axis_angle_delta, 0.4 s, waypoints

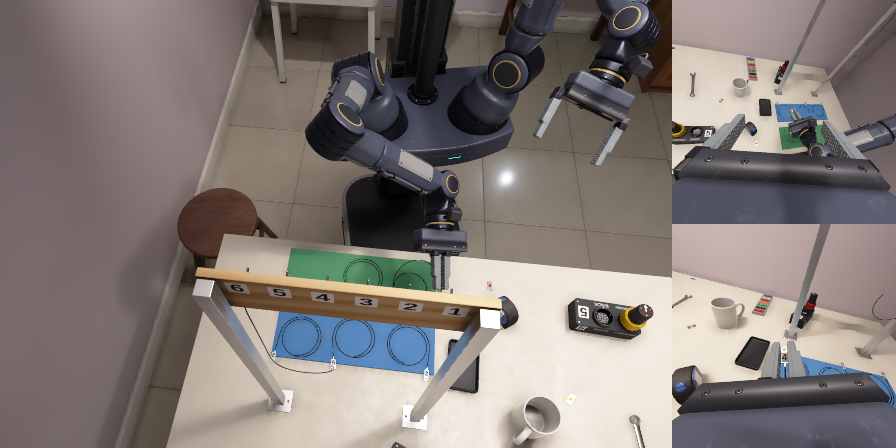R 578 -67 952, 93 -11 -35, -2 -96 26, 9. L 446 148 1248, 64 -49 -60, -42 -87 26, 110. Base. Camera 979 -308 1957, -50 2 -87, 8 100 -3

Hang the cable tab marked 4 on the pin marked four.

right position: 0.8 -1.0 15.0; rotation: -0.41 -0.91 0.00 15.6; gripper: 0.0
left position: 0.0 0.0 0.0; rotation: 0.21 -0.97 0.14 0.1
base: 0.0 0.0 0.0
